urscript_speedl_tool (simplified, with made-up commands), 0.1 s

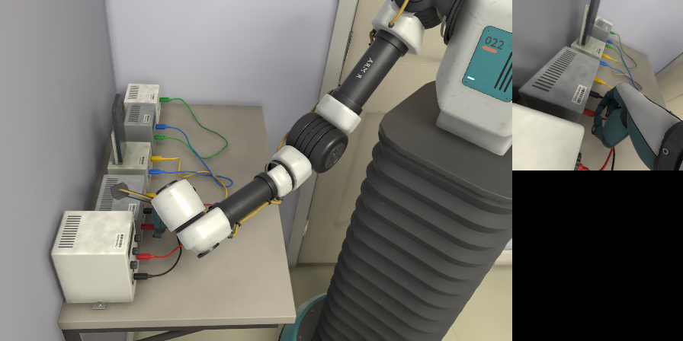R -149 749 661, -26 97 0, 3 1 100, 0, tips 16 38 106, 19 52 108, 7 44 64, -10 43 57, -22 41 52. Base. Camera 786, 6 65 76, 100 -9 0

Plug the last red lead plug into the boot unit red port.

speedl(in_tool([-0.012, 0.012, -0.105, 0.02, 0.19, -0.04]), a=5)
rq_move(237)
set_thumb([0.000, -0.061, 0.013])
set_index([-0.011, 0.058, 0.006])
set_middle([0.000, 0.000, 0.024])
set_ring([0.001, -0.010, 0.028])
set_little([0.000, 0.000, 0.000])
set_base([0.000, 0.000, 0.00])
